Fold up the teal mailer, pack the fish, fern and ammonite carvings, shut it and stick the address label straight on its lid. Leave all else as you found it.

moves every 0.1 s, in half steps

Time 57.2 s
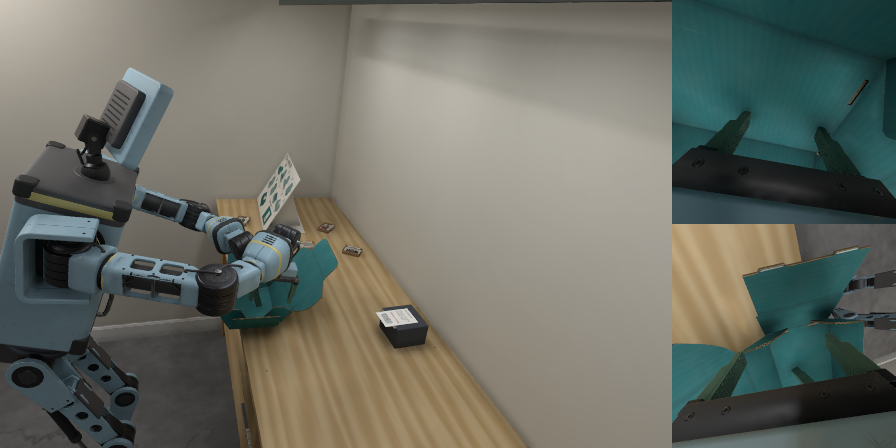C525 R467703541483598496405483475110e444651472 L454727580524597507473500596089e387678630

R486538505
R484516498
R474502491
R464498488
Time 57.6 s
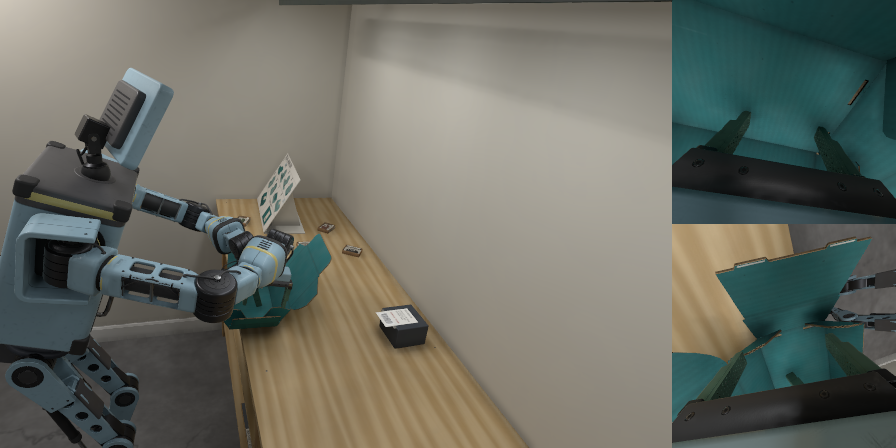C525 R462706540484599496405483475110e444654470 L454727580524597507473500596089e387678630

R458502486
R458506486498500499500
R474514491502498487500
R492518497506496475500
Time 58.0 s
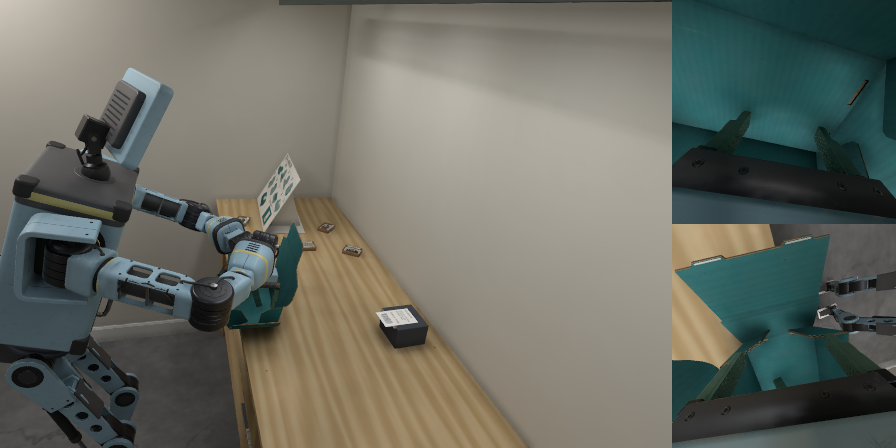C525 R455707538491600497404491474110e443655464 L454727580524597507473500596089e387678630

R501518498506498482500
R503514500502500494490
R506514502
R510516503501500498486
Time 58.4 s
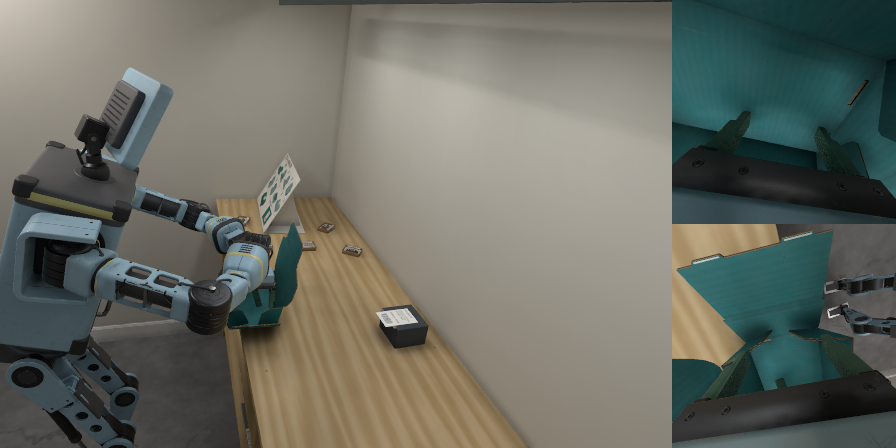C525 R455708537497600499404497473100e443656462 L454727580524597507473500596089e387678630

R514518505501500496500
R514518505501500496500e502498501
R507518510
R501518516
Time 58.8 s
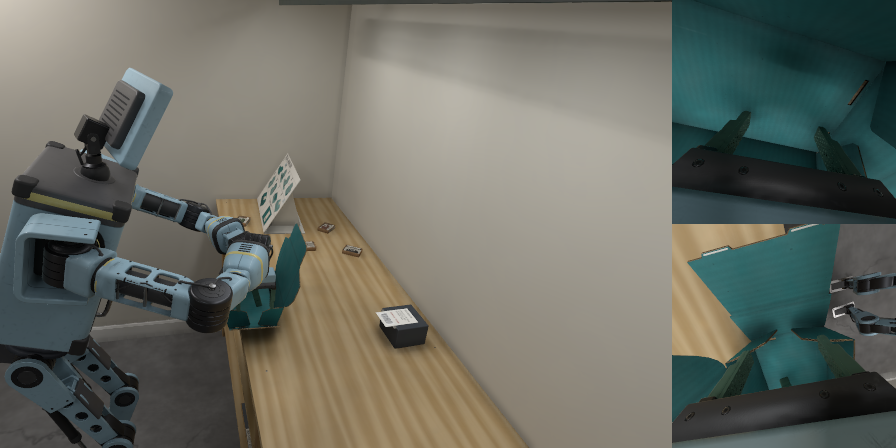C525 R457708538500600500404500473090e443655462 L454727580525597507473500596089e387678630

R497518520502502501500
R497520520 L497518500
R499520519499502502500 L497480500
R498520516 L494436501
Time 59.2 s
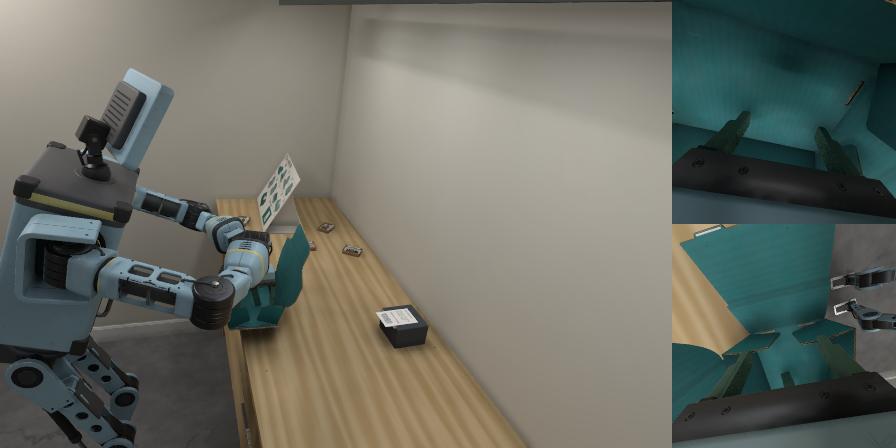C525 R456708542502600500403502475090e444655465 L453724580523597507473500596090e387678630

L497396500
L494392501500500500460
L491406513497500500460e506456519
L483428530494500498460e490466537
